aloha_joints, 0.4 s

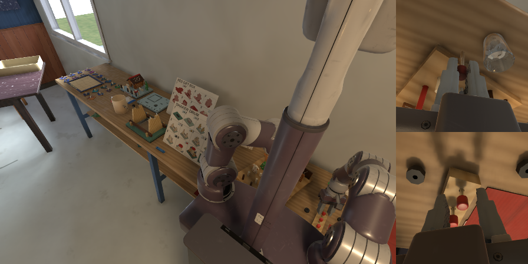R joints -4 63 39 49 -7 40 -19, 477 -182 60, -17 -9 -98, 49 -87 0, 36. L joints -39 4 94 73 -75 9 -52, 287 47 110, 18 5 -98, -24 97 0, 13. Torso joints 918. Base. Camera -294 -29 993, 58 49 -65, 65 -76 0
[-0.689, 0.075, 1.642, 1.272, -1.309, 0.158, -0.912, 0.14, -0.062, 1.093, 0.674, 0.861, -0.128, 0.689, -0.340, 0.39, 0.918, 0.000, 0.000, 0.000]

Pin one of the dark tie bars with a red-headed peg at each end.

[-0.689, 0.075, 1.642, 1.272, -1.309, 0.158, -0.913, 0.00, -0.061, 1.106, 0.673, 0.855, -0.128, 0.684, -0.340, 0.00, 0.918, 0.000, 0.000, 0.000]
